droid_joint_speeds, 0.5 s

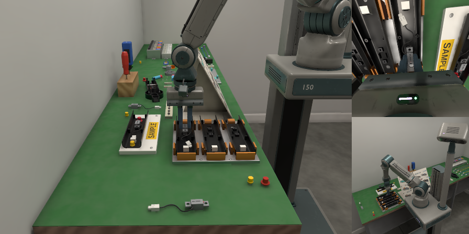R joints 54 52 -21 107 36 28 -102, 225 -459 49, 0 0 -100, 4 -100 0, 15. Torso joints 612. Base. Camera 1066 -452 446, -91 -4 -40, -4 100 -1

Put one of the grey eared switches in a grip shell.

[0.02, 0.05, 0.03, -0.02, 0.01, -0.04, -0.02, 1.00, 0.000, 0.000, 0.000, 0.000]
